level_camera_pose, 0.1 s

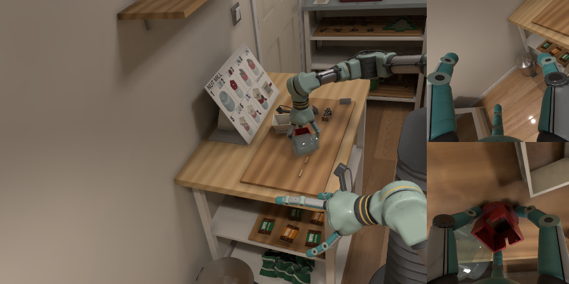R 180 956 1264, 0 100 0, 88 0 48, 67, tips 0 -41 146, 36 21 146, -36 21 146. L 85 705 636, -69 52 50, 63 9 77, 142, tips 0 82 147, 71 -41 147, -71 -41 147. Base. Camera 986, -11 58 81, 98 18 0
R545739566500600500588500548067t500500500i500500500m500500500 L521676409431552550563509577142t500500500i500500500m500500500 B500500500

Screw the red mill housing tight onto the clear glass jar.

R547737570500600500588500547052t500516497i481489495m519489495
